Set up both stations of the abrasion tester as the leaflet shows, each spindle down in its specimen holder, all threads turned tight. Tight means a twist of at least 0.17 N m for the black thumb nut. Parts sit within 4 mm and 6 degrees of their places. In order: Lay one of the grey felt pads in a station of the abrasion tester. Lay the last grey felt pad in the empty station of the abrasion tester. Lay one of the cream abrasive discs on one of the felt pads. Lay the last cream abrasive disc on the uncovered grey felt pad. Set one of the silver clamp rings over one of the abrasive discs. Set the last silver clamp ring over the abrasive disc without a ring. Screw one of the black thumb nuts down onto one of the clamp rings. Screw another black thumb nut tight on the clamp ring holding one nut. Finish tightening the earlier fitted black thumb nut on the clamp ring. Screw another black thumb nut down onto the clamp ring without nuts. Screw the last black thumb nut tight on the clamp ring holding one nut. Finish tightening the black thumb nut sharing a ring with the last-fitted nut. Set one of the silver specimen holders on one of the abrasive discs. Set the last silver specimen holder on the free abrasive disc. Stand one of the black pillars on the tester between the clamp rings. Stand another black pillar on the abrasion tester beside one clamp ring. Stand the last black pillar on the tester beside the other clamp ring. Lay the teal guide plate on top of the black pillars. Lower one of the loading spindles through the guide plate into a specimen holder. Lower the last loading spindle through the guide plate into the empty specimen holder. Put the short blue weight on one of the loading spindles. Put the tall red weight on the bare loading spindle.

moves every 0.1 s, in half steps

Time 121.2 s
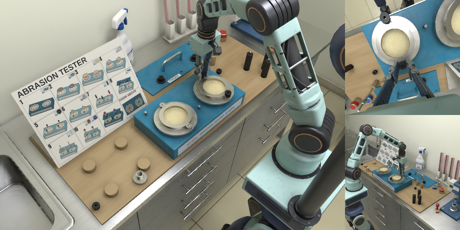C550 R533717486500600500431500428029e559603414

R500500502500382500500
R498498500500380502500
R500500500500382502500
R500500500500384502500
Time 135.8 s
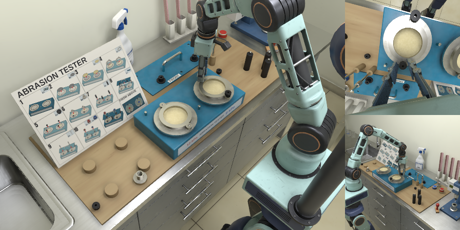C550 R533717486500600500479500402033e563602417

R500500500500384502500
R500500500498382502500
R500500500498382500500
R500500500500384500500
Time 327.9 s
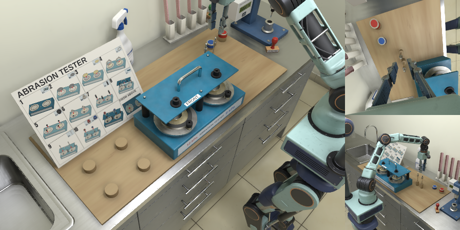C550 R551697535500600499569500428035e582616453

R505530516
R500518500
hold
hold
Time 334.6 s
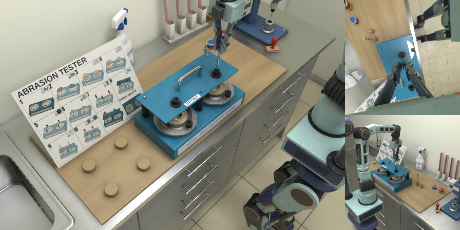C550 R545675473500600500569500427015e613593419

R502530500
R500528500
R500530500
R500528500
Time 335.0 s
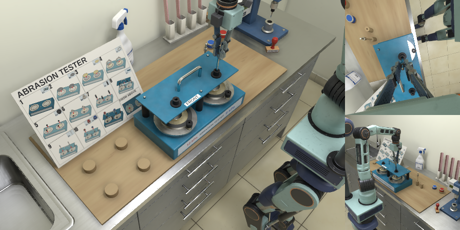C550 R545681473500600500569500427015e611593419

R500526500
R500522500
R500518500
R500518500
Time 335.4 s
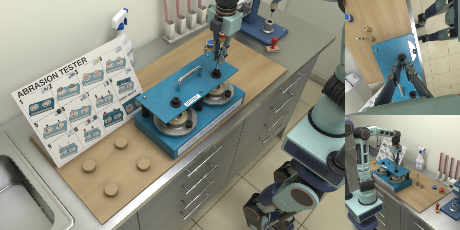C550 R545686473500600500569500427015e610594418

R500514500
R500510498
hold
hold
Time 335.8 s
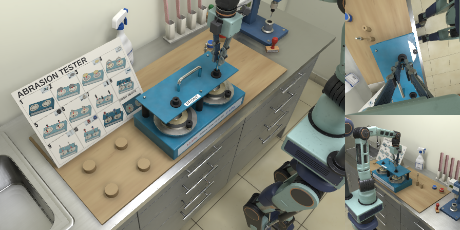C550 R545687473500600501568501427015e609594418

R500510500498500500519
hold
hold
hold
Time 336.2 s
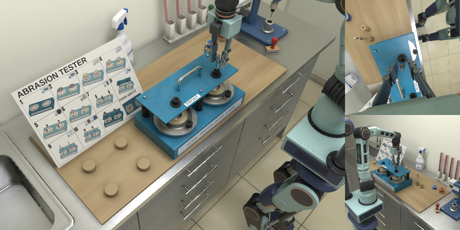C550 R545689473500600500568500427034e609594418

hold
hold
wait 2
R500478500
R500452506
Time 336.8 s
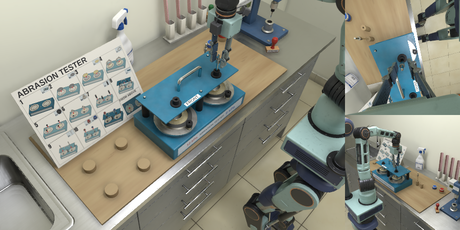C550 R545687473500600500568500427034e610594419

R499432526
R496426548e478508507
R493450574
R490484594
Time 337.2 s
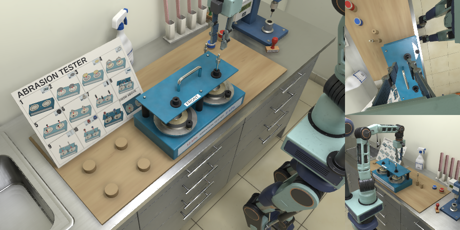C550 R544673482499600500568500427034e606595421

R490514604
R492532604
R492540600
R492544598
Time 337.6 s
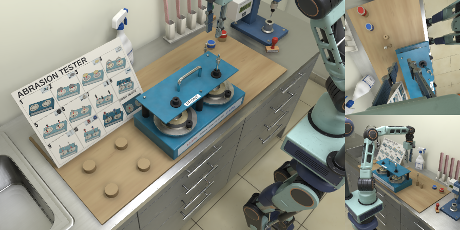C550 R542678505500600499569499427034e590604432

R492554592
R493562584
R495570566
R496574546
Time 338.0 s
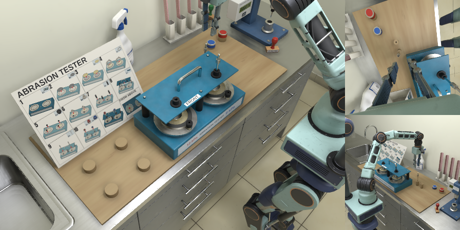C550 R541691523500600499569499427034e581614446

R497558522
R500538508
R500520500
hold
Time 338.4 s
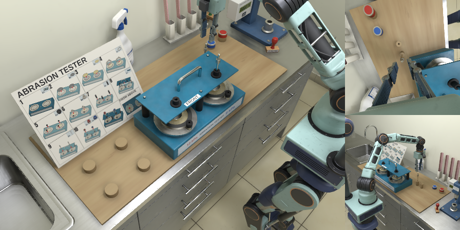C550 R540700526500600500569500427034e578617448

hold
hold
hold
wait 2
R500518500e490510500
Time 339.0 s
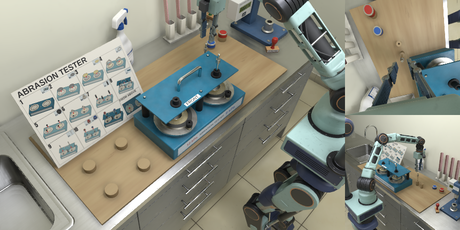C550 R540700525500600500569500427034e578617448

R500536502
R498554502
R500560502
R500552500
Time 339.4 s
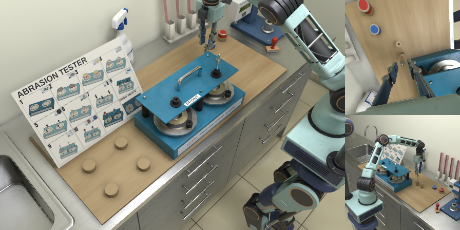C550 R540711526500600500569500427034e575620448

R500534500
R500522500
R500516500
R500510500
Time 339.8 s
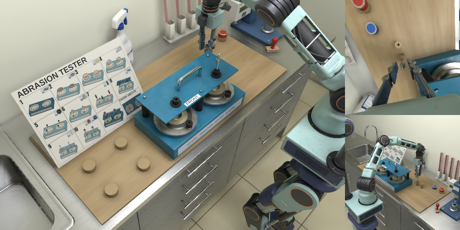C550 R540717526500600500569500427034e574622449

hold
hold
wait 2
R500500500500500500466
hold
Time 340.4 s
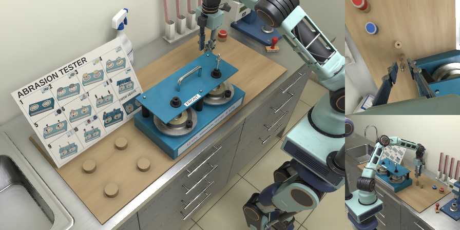C550 R540717526500600500569500427033e574622449

hold
hold
hold
hold
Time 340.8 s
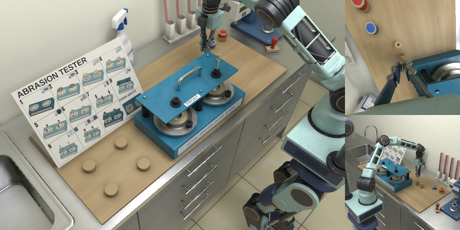C550 R540717526500600500569500427014e574622449

hold
hold
R500474500
R500446500
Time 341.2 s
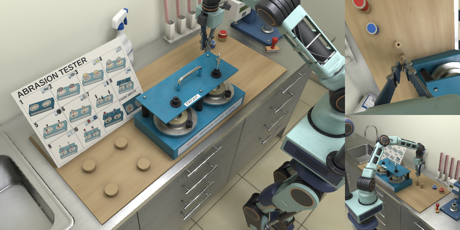C550 R540713526500600500569500427014e575621449

R500418500
R498402498
R494392490e518476489
R491394478e515478485
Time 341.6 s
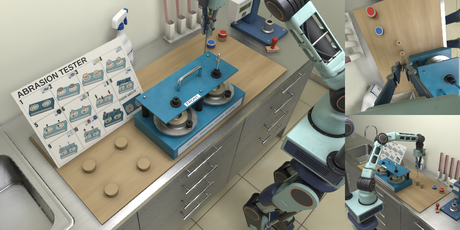C550 R539692524500600500568501427014e579616447

R484402461
R478408445
R475422431
R469434421
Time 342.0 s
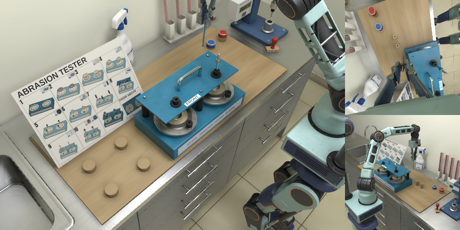C550 R534673512500600501568501427014e583610440

R466442414
R464450408
R464458404
R464466402
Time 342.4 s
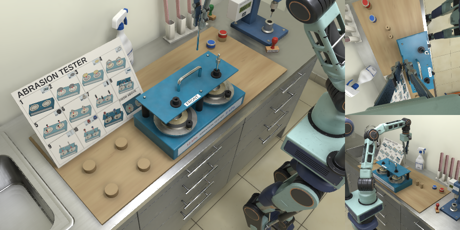C550 R527663491500600501568501427014e587606430

R462470402e504496456
R462474400
R460476400
R462474400
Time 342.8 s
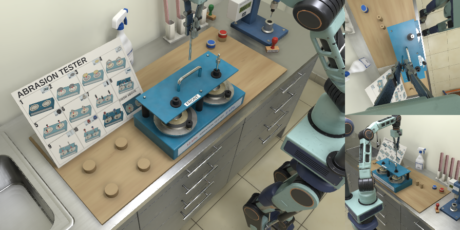C550 R518657470500600500568500427014e589605421

R462478400
R462484398
R460498398
R462514404
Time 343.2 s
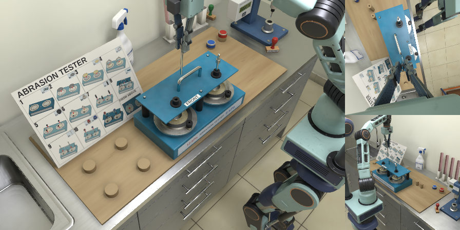C550 R510655448500600500568500427014e588606414

R471542425
R480562447500500500500
R491558474e497506474
R496540492
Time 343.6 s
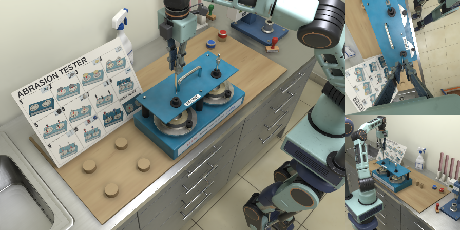C550 R506667438500600500569500427014e587607407

R500520498
hold
hold
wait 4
R502500498
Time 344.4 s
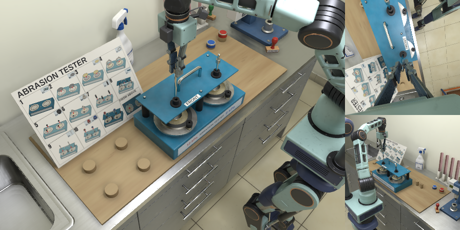C550 R506668438500600500568500427014e588607406

R502504496
R502508498
R500512500
R500514500
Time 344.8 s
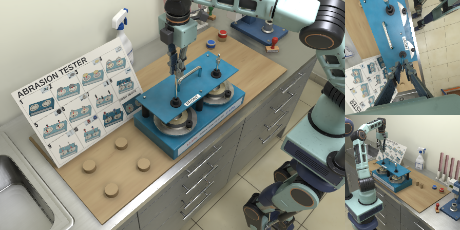C550 R506670437500600500568500427014e588607406

R500514498
R500510500
hold
hold
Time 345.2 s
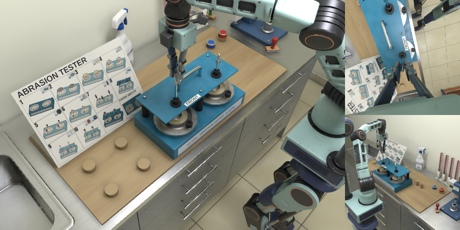C550 R506672437500600500569500427014e588607405

hold
R500498500
hold
hold
R500498500
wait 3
R500512500
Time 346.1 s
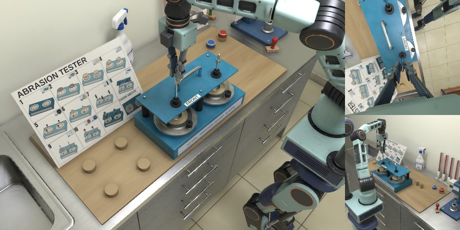C550 R506672437500600500568500427014e588607405

R500524500
R498530500
R498530500
R500530502
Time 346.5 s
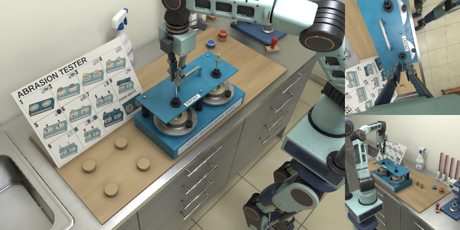C550 R506678437500600500568500427014e588608404

R500530502
R500528500
R500526500
R500522500
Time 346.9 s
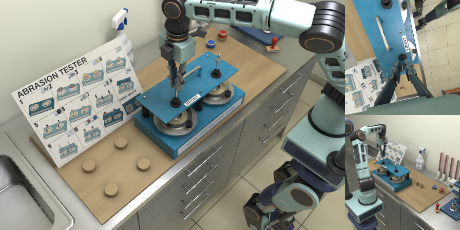C550 R506684437500600500568500427014e587608404

R500520500
R500518500
R500516500
hold
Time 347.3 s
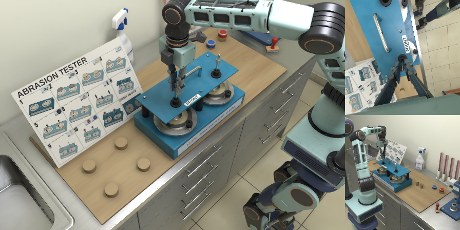C550 R507688437500600500569500427014e587609403

hold
R498500500
hold
R500500500500498500520
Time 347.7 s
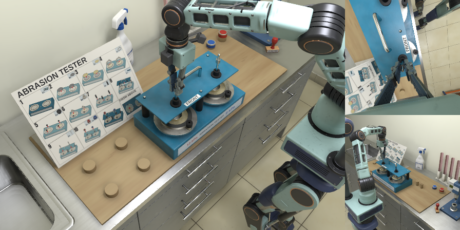C550 R506688437500600500569500427014e587609403

hold
R500500500500500500500
hold
hold
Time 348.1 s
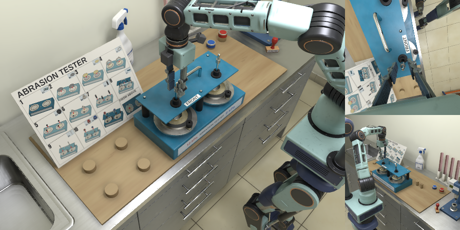C550 R506688437500600500569500428034e587609403

hold
hold
hold
hold
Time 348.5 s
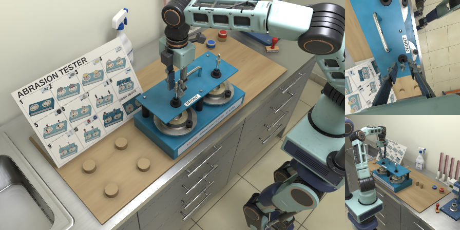C550 R506688437500600500569500428034e587609403

R500478502
R502452506500500500503
R507428522e505492514
R514422543e505490522
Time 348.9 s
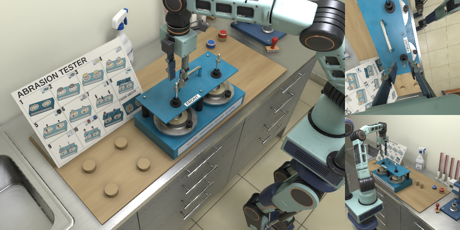C550 R507677440500600500569500428037e588608405

R521438567e505488532
R530464587498500500503e502490538
R534494596
R534512598
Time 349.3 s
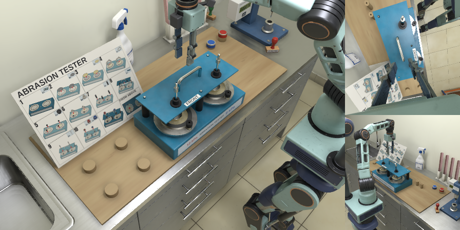C550 R514671459500600499569500428040e589605412

R534524596
R534532596502500500503
R532538595
R532538593
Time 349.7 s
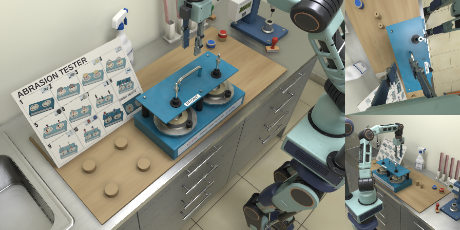C550 R521678480500600500569500428043e587606420

R532540591
R530540591500500500504
R532540593e474522543
R530538591
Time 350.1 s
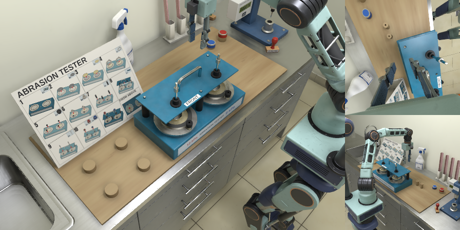C550 R528687500500600499569499428047e582609430

R532540589
R532540591502500500504
R532540593
R532540593
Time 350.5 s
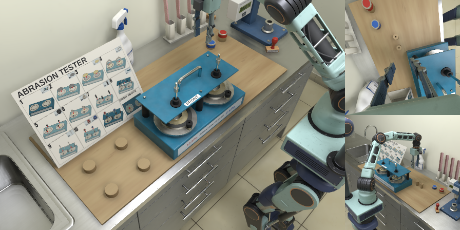C550 R535695520501600500569499428051e578615443

R532540591
R532540593500500502503
R532540593
R532540593
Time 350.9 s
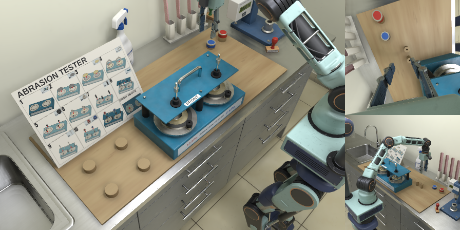C550 R542704540500600499569499428054e577624459

R532542591
R530544589502502500504e505558572
R530552585
R527560579
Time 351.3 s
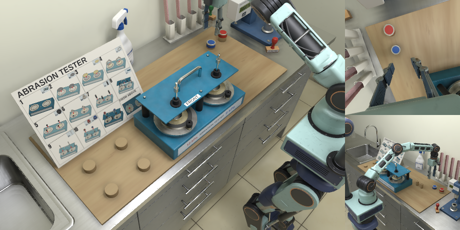C550 R549715559501600499569499427058e579637476

R521568561
R514572543
R505560520
R502538508
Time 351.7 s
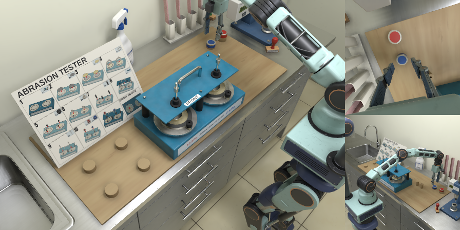C550 R552728567500600499569499427058e581647486

R502518502
R500506500
hold
hold
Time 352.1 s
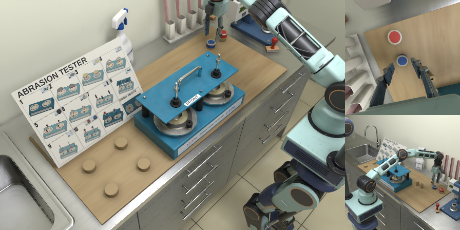C550 R552730567500600500569500427058e580648486

hold
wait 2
R502522500
R502544502
R502550502
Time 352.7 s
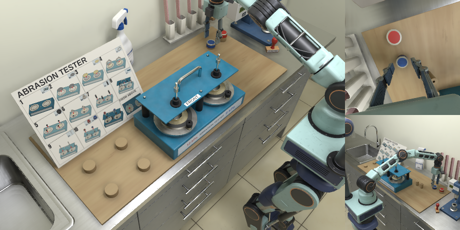C550 R552734568500600500569500427058e580650486

R502540502
R500530500
R500522500
R500512500
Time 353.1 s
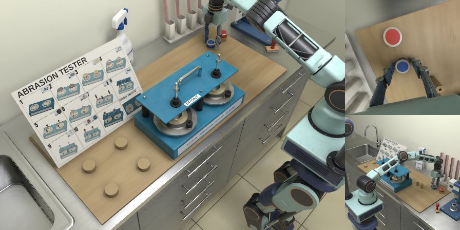C550 R552741568500600500569500427058e579653487

hold
hold
R498500500500500500460
R500500500500500500460
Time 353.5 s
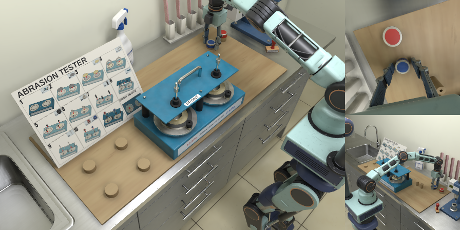C550 R552742568500600500569500427055e579653487

R500500500500500500460
R500498500500500500460
R500498500500500500490
R500498500500500500490
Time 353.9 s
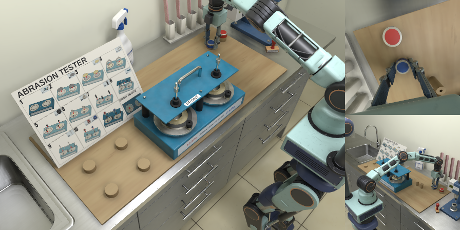C550 R552742568500600500569500427043e579653487

R500498500500498500490
hold
hold
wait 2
R498476494
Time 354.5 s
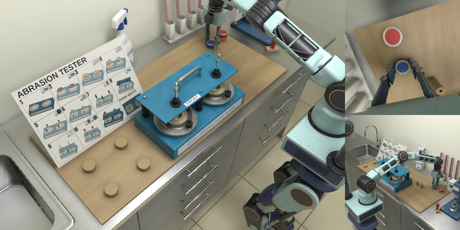C550 R552742568500600500569500428043e579653487

R499452486e493472480
R498434460
R495428434
R493426418
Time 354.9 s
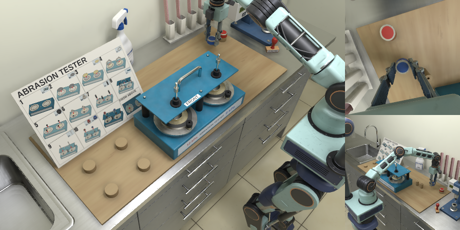C550 R551730560500600500569500428043e577641477

R494430412
R494432412
R494432412
R494434412
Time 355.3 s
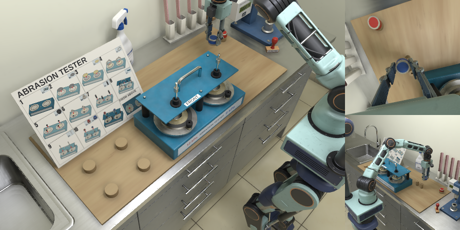C550 R550715541500600501569501428043e577624460

R494432414
R492432414
R494434414e525452425
R494434412
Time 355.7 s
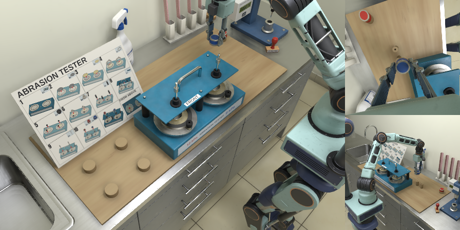C550 R548701522500600500569501428043e582612443

R492432412
R494432414
R494434412
R494434412
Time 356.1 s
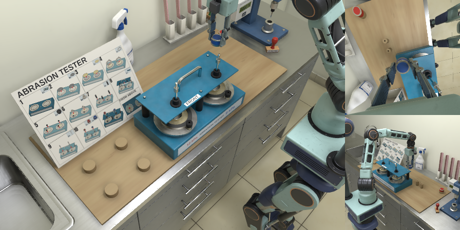C550 R547688503500600500569500428043e592602429

R492432414
R492432412
R492436414
R493454418
